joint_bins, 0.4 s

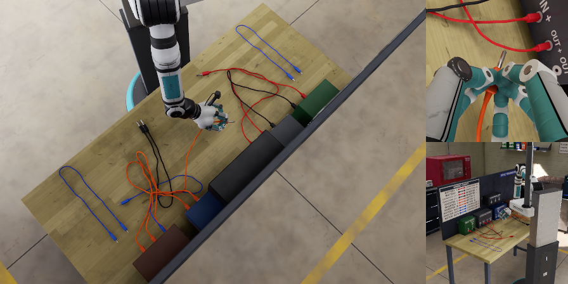R joints 12 62 111 -91 -46 125, 528 87 109, 22 69 -69, 78 -55 -30, 6, tips 0 -10 141, 7 -3 140, 6 7 141, -3 14 143, -11 -9 143. Torso joints 932. Base. Camera 952 -174 1351, -27 15 -95, 37 93 4

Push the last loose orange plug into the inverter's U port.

139 117 141 151 129 120 0 128 128 128 128 128 128 128 128 128 128 128 128 128 128 128 128 128 128 128
